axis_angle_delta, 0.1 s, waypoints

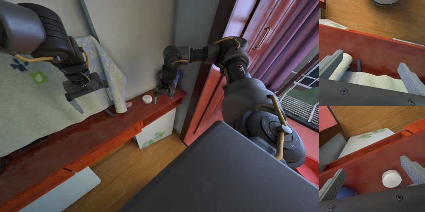R 501 -386 127, 16 2 -99, 18 98 4, 110. L 527 -36 286, 0 0 -100, 0 100 0, 110. Camera 113 -49 612, 53 -42 -73, -62 -79 0

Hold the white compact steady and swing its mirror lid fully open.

right position: 0.5 -0.1 0.2; rotation: -0.95 -0.31 0.08 2.1
left position: -0.1 0.0 -0.1
